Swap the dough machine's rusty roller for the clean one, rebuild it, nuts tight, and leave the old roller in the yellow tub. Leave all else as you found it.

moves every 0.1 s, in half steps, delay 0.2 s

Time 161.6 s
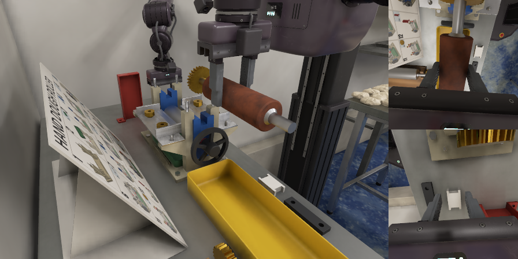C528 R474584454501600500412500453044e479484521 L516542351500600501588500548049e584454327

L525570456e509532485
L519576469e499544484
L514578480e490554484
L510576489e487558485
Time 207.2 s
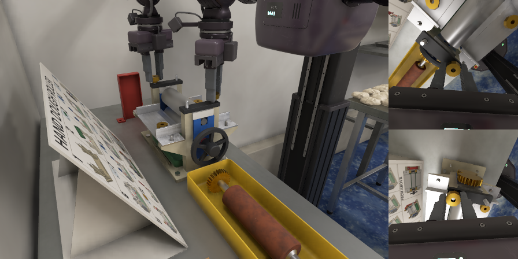C528 R471551420500600500578500563026e482452489 L510551384500600500550500587026e561453339

R502502501500620500500e491516500 L501504503500620500500
R502502501500620500500 L501504503500620500500
R502502501500620500500 L501504503500620500500e500480520
R502502501500620500500e491520500 L501504503500620500500
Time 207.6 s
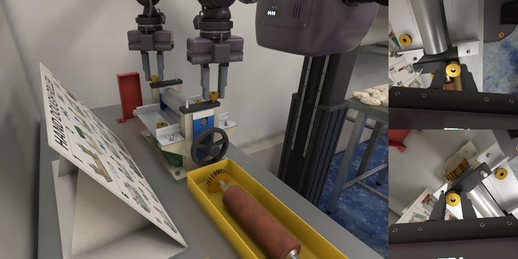C528 R471551420500600500597500478026e479456490 L510551384500600500599500515026e562447342

R502502501500620500500e495510497 L503504504500620500500
R502502501500618500500e502496496 L504504502500620500500
R502502501500618500500e500500496 L504504502501620498500e496496509
R502502501500620500500e500502496 L504504502498620499500
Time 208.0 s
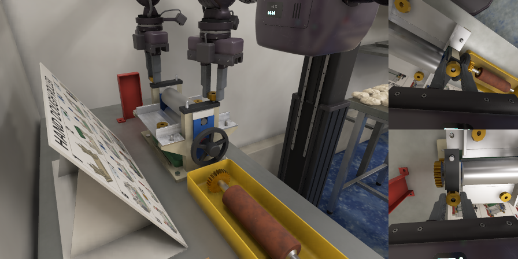C528 R471551420500600500543500410026e478460491 L510551384500600500573500432026e563442346

R502502501499620497500e499502497 L504504502500620500500e493504501
R502502501498620499500 L504504502500620500500
R502502501500620500500e499502497 L504504502500620500500e492508498
R502502501500620500500e500500496 L504504502498620499500
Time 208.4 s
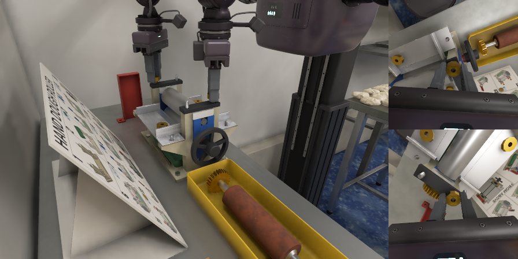C528 R471551420500600500456500410026e478459491 L509551384500600500493500400026e563440348

R502502501500618500500e502498496 L502504501500618500500e494506499
R502502501500618500500e500502496 L502504501500618500500e493510497
R502502501500620500500e499502497 L502504501500620500500e493508497
R502502501498614499511e501500498 L502504501498614499511
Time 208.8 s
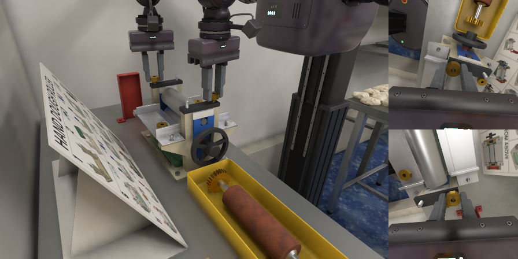C528 R471551420500600500402500478026e478459491 L510551384500600500418500443026e563440348

R502502501500578500500 L502504501498580499500
R502502501500540500500 L502504501500542500500e495506497
R502502501498516499500 L502504501500516500500
L503500499500504500500
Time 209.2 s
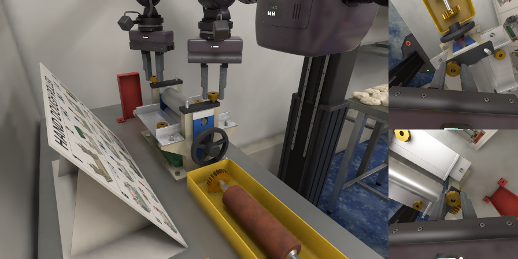C528 R471551420500600500411500545030e478459491 L510551384500600500400500509033e563439349

R504498502500500500500
hold
hold
hold
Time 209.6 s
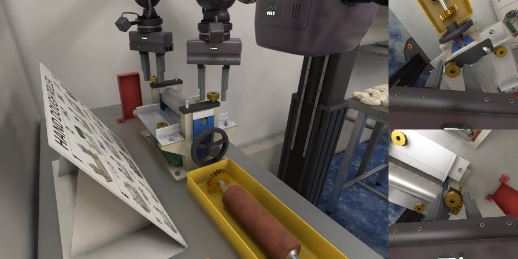C528 R471551420500600500413500549037e478460491 L510552384500600500401500513037e563440348

hold
hold
R504498500500450500500 L502500501500450500500
R504498500500400500500e510480489 L504498502500400500500
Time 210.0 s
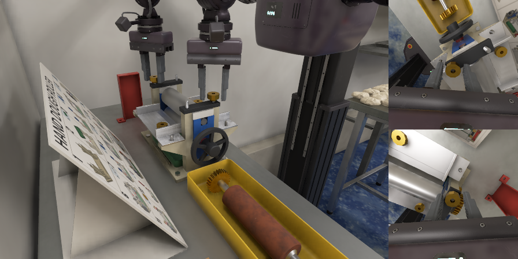C528 R471551420500600500413500549037e478460491 L510552384500600500401500513037e563440348

R502498501500384500500 L504498500500384500500
R502498501500382500500 L503500499500382500500
R502500501499382502500e512478488 L503500499500382500500
R502500501499382502500 L502500501500382500500
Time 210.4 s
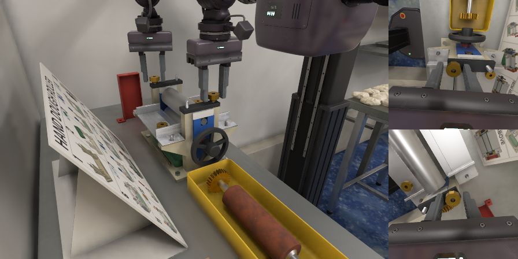C528 R471551420501600500402501481037e479456490 L510551384500600500416500446037e562444345

R504498502500382500500 L502498501500382500500e492520489
R504498502500382500500e503492493 L502498501497382501500
R502498501499382502500 L502500501497382501500
R502500501499382502500e497506496 L503500504500382500500
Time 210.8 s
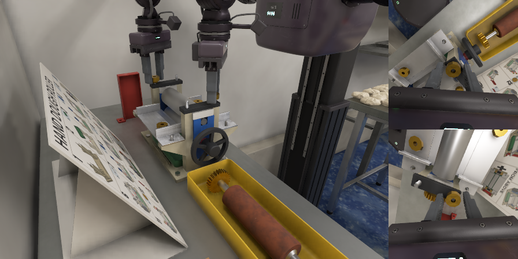C528 R471551420501600500454500411037e482451488 L510551384500600500490500400037e562450340

R502498501500382500500 L502498501500382500500
R502500501500382500500e497504496 L503500499500382500500e496522489
R503498499500382500500 L502500501500382500500
R504500502500382500500e497504496 L504498502499382502500e495514496
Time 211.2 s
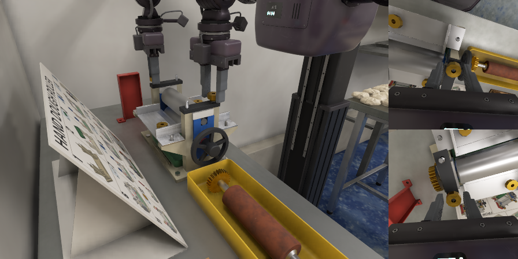C528 R471551420500600500541500409037e482451488 L509551384500600500572499430037e561455338

R502498501499382502500e496508500 L504498502499382502500e498498504
R502498501500382500500e496506498 L502498501500382500500
R504498502500382500500e500502496 L502500501500382500500e496504500
R502500501500382500500e500500496 L502500501500382500500e496498503
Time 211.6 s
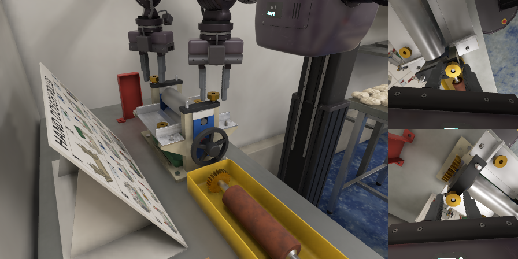C528 R471551420500600500597500475037e482451488 L510551384500600500599500513037e561457336

R502498501500382500500e500500496 L502498501500382500500
R502498501500382500500e500502496 L502498501500382500500e496498503
R502500501500382500500 L502500501500382500500e498496504
R502500501500388500484 L502498501500388500484
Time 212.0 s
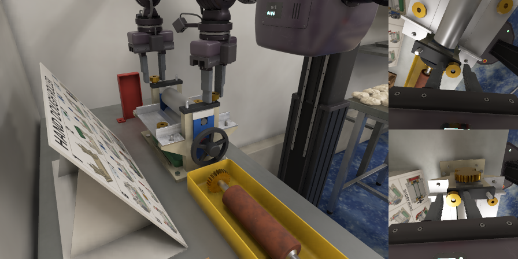C528 R471551420500600500580500560037e482451488 L510552384500600500552500585037e560458336

R504498502500416500500 L504500502500416500500
R504498502500448500500 L503500499500448500500
R502498501500476500500 L502500501500476500500
L502498501500492500500
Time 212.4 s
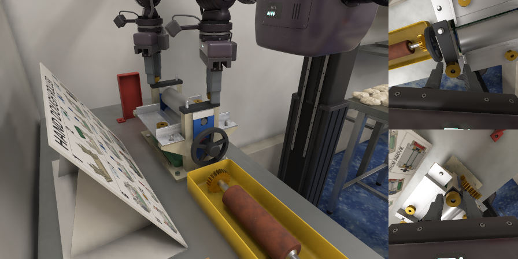C528 R471551420500600500520500598037e484448487 L510552384500600500483500599037e560459336

hold
hold
R502498501499500502492 L504498502500500500492
hold
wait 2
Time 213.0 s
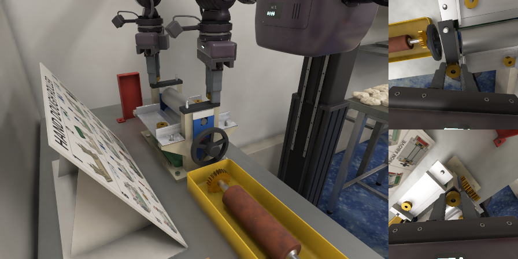C528 R471551420500600500514500599026e485447487 L509552384500600500476500597026e560460335

hold
R502498501500550500500 L504498502500550500500e498486508
R502498501500600500500 L504498502500600500500
R502498501500616500500 L504498502500618500500e501478512
R502498501500618500500 L504498502500620500500
R502498501500618500500 L504498502500618500500e500478513
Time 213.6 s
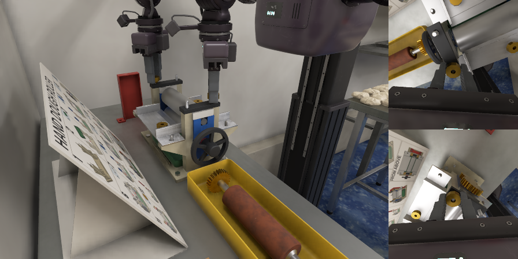C528 R471551420500600500549500587026e483450488 L509552384500600500512500599026e560457336

R502498501500618500500 L502498501500618500500
R502498501500620500500e490522502 L502498501500618500500e499478515
R502498501500618500500 L502498501500618500500
R502498501500618500500 L502498501500618500500e501478516
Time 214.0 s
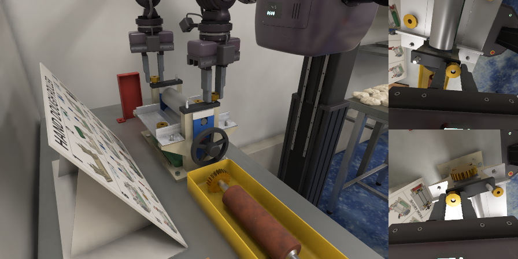C528 R471551420500600500599500517026e480456490 L510552384500600500586500552026e561453339

R502498501500618500500e494514499 L502498501500618500500
R502498501500618500500e500500496 L502498501500618500500
R502498501500618500500 L502498501500618500500
R502498501500618500500e500500496 L502498501500620500500e499478522
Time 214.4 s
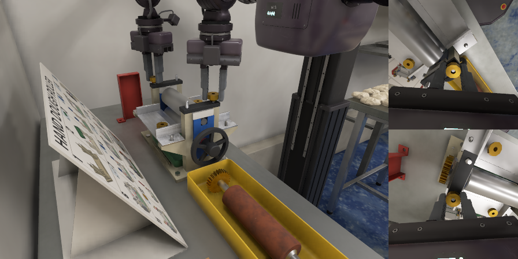C528 R471551420500600500574500433026e478459491 L510552384500600500594500466026e562447342

R502498501500618500500e500498496 L502498501500618500500
R502498501500618500500e503496495 L502498501500618500500
R502498501500618500500e500500496 L502498501500618500500e498496510
R502498501500620500500e496508498 L502498501500618500500
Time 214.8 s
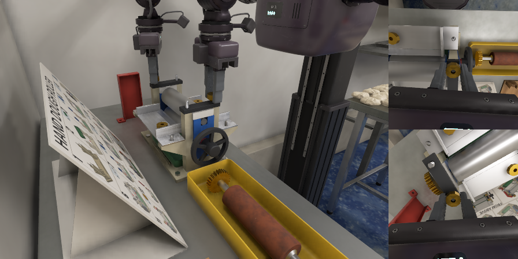C528 R471552420500600500494500400026e478459491 L510552384500600500531500405026e562442346

R502498501500620500500e499500497 L502498501500618500500e493504501
R502498501500618500500 L501498503498620499500
R502498501500618500500e502498496 L501498503500620500500e494506499
R502498501498618499500e502498496 L501498503500618500500
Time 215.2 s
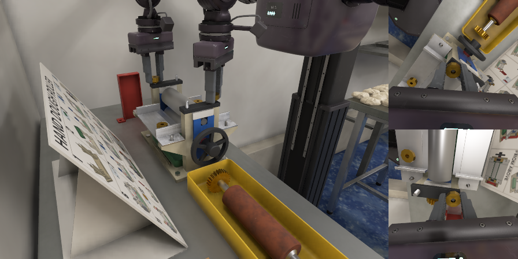C528 R471552420500600500418500443026e478459491 L510552384500600500445500416026e563441348

R502498501500612500511e499502497 L501498503500612500511e495506497
R502498501500578500500 L501498503500578500500
R502498501498540499500 L501498503501540498500
R502498501498516499500e501500498 L501498503500516500500
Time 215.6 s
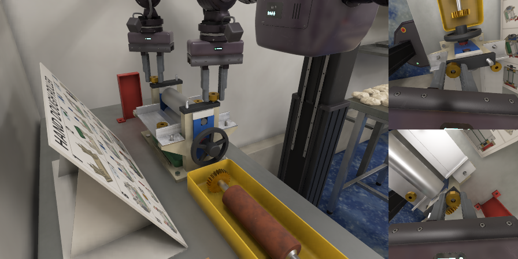C528 R471552420500600500404500527026e478460491 L510552384500600499401500489026e563441348

hold
hold
hold
hold
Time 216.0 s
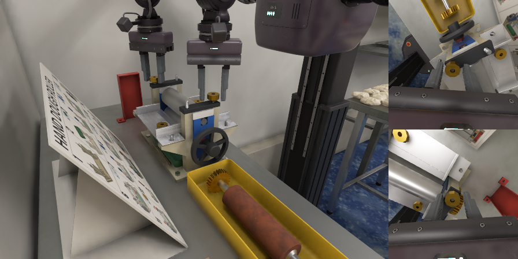C528 R471552420500600500410500544037e478460491 L509552385500600500400500508037e563441348

hold
R502500501500450500500 L504498502500450500500
R502500501500400500500e507482490 L504498500500400500500
R502498501499384502500 L503500499500382500500
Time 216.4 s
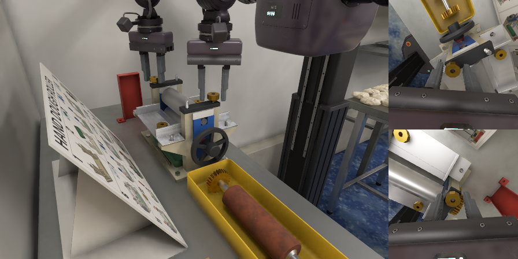C528 R471552420500600500410501544037e478460491 L509552384500600500400500508037e563441348

R504498500499382502500 L503500499500382500500
R504498500500382500500e512478488 L502500501500382500500
R502498501500382500500 L502498501500382500500e495522487
R502498501499382502500 L504498502500382500500
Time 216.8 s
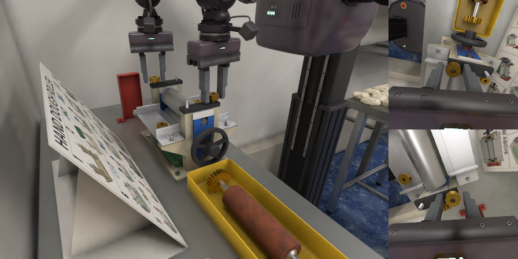C528 R471552420500600499406500465037e479456490 L510552384500600500426500432037e562446343

R502498501499382502500e503492493 L504498502499382502500
R502498501500382500500 L502500501497382501500
R502498501500382500500e500502496 L502500501500382500500
R502500501499382502500 L502500501500382500500e496522489
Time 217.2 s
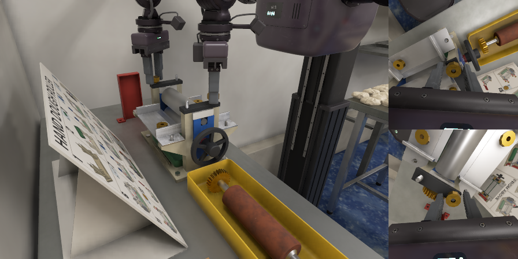C528 R471552420500600500469500405037e482451489 L510552384500600500507500400037e561451340

R504500502500382500500e497504496 L502498501500382500500
R504498502500382500500 L504498502500382500500
R502500501500382500500e496506498 L502500501500382500500e495516496
R502498501499380502500 L503500499500382500500e498498504
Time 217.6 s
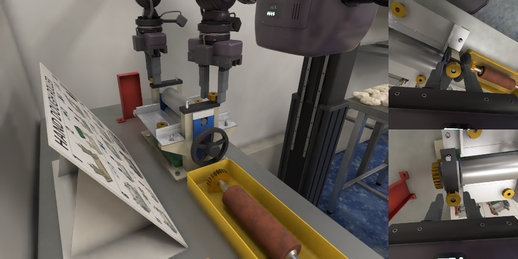C528 R471552420500600500556500417037e482451488 L510552384500600500583500443037e561456337

R502498501500382500500e496506498 L502498501500382500500
R504498502500382500500 L504498502500382500500e496504500
R504500502500382500500e496506498 L502500501498382499500e496498505
R502498501500382500500 L502498501497382501500
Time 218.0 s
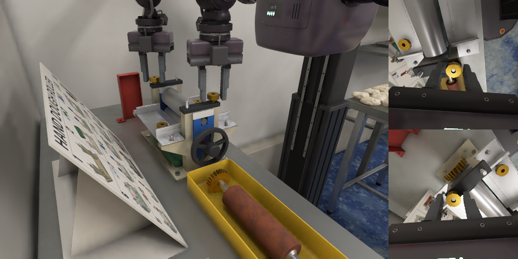C528 R471551420500600500600500492037e482451488 L510552384500600500596500529037e560457336

R501500503500382500500e497504496 L502498501499382502500e499498502
R500496500499382502500 L502498501502382501500e502494501
R504498502500388500484 L502498501500386500484
R504498500500422500500 L504500502500414500500
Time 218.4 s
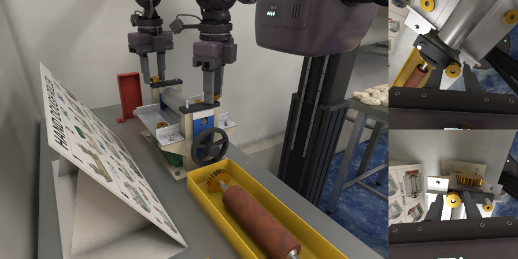C528 R471552420500600500568500573037e482451488 L510552384500600499537501593037e560457336

R503498499500458500500 L503500499500444500500
R502500501500484500500 L502500501500472500500
R502500501500496500500 L502498501
hold
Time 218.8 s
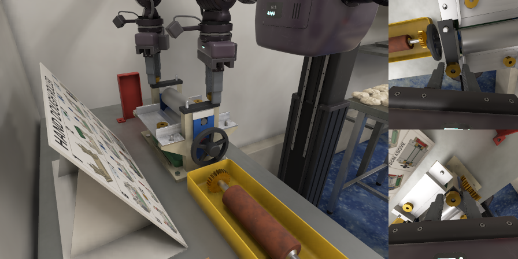C528 R471552420500600500515500599035e484448487 L510552384500600500472500596027e560460335

L502498501500500500492
R502498501500500500492
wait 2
R502500501500550500500 L502498501500550500500e501484507
R502500501500600500500 L502498501500600500500
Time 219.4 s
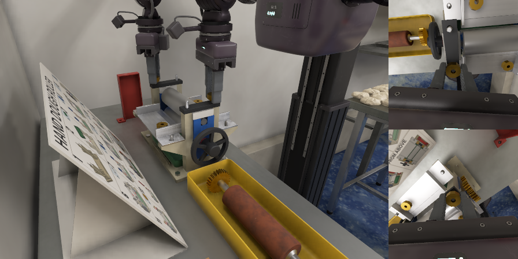C528 R471552420500600500513500599026e484448487 L510552384500600500468500595026e560460335

R502500501500616500500 L502498501500618500500
R502500501500618500500 L502498501500618500500e501478512
R502500501500620500500 L502498501500618500500
R502500501500618500500 L502498501500618500500e500478513
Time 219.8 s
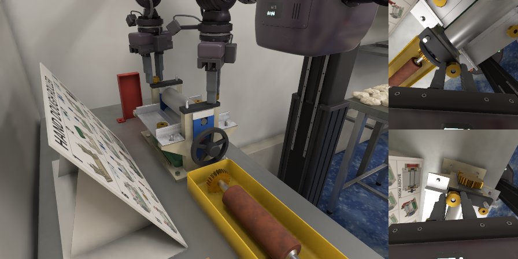C528 R471552420500600500574500567026e482452488 L510552384500600500537500593026e560457337

R502500501500618500500 L502498501500618500500
R502500501500618500500 L502498501500618500500e500478518
R502500501500618500500e493518501 L502498501500618500500
R502500501500618500500e499502497 L502498501500618500500
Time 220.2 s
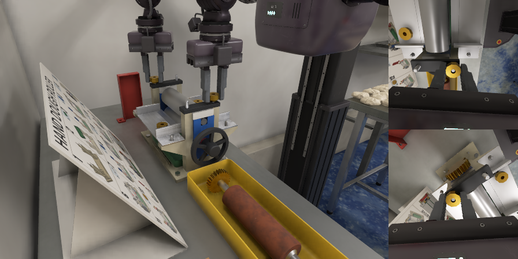C528 R471552420500600500599500484026e479458490 L510552384500600500596500529026e561452339

R502500501500618500500e499502497 L502498501500620500500
R502500501500618500500e499500497 L502498501500618500500
R502500501500618500500e499500497 L502498501498618499500
R502500501500618500500 L502498501498618499500
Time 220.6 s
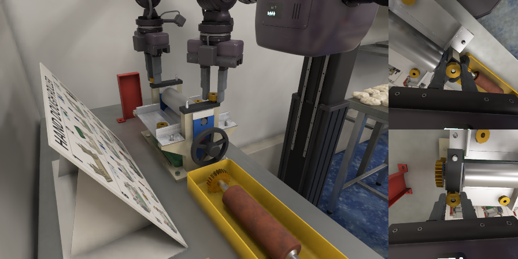C528 R471552420500600500549500413026e478460491 L510552384500600500582500443026e562446343

R502500501498620499500e499502497 L502498501500618500500
R502500501498618499500 L502498501500618500500e498494510
R502500501500618500500e502498496 L502498501498618499500
R502500501500618500500e502498496 L502498501498618499500e495504502
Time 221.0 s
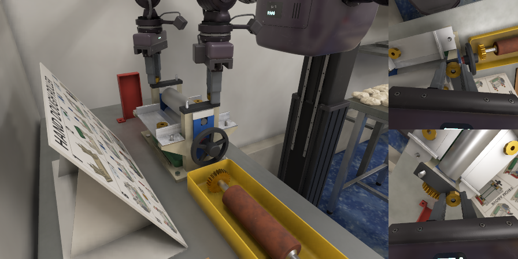C528 R471552420500600500462500408026e478460491 L510552384500600500507500400026e563441347

R502500501500618500500e500500496 L502498501500618500500
R502500501500618500500e500500496 L502498501500620500500e496504500
R502500501500618500500 L502498501500620500500
R502500501500612500511e500500496 L502498501500612500511e495506497
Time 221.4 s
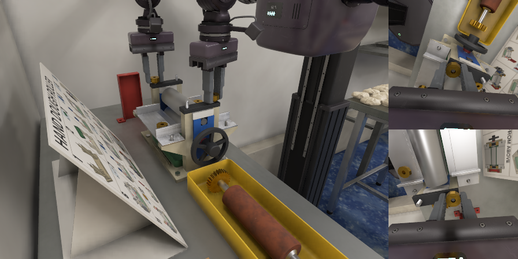C528 R471552420500600500404500472026e478460491 L510552384500600500426500433026e563441348

R502500501500578500500 L502498501500578500500
R502500501500540500500 L502498501500540500500
R502498501500516500500
hold
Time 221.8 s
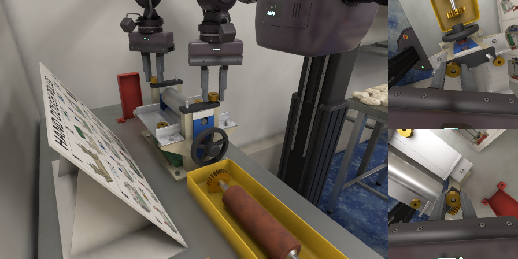C528 R471552420500600500408500539026e478459491 L510552384500600500400500496026e562441348

L504498502500500500500
hold
hold
hold
R502500501500450500500e505486494 L502500501500450500500
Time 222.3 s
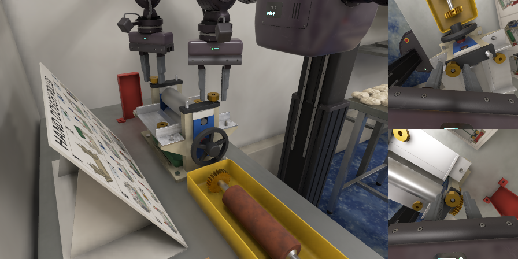C528 R471552420500600500410500543037e478460491 L510552384500600499400500499037e562441348

R502500501500400500500 L502500501500400500500
R502498501500384500500e511476490 L503500499500384500500
R503498499500384500500 L503500499500382500500
R503498499499382502500 L503498499499382502500
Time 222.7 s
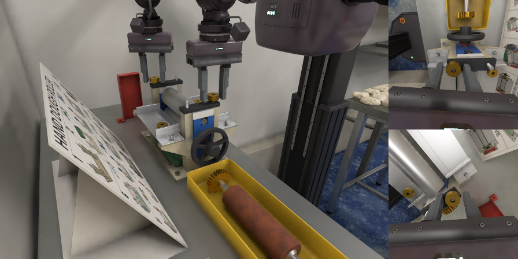C528 R471552420500600500400500496037e479457490 L510552384500600499412500453037e562443346

R504498502499382502500e514476489 L502498501499382502500e497524483
R504498502500382500500 L504500502500382500500
R502498501500382500500e503494493 L502498501500382500500
R502498501500382500500e496506498 L502500501500382500500
